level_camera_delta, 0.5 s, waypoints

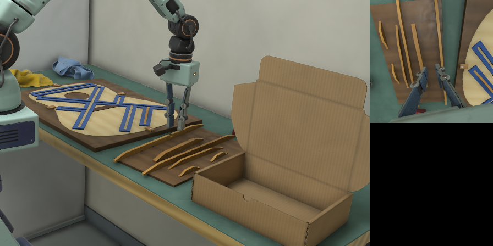R 20 550 1510, 1 100 0, -87 0 49, 24. Base. Camera 633, 3 34 94, 100 -8 0

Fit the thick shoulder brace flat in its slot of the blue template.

R516519463500512501500
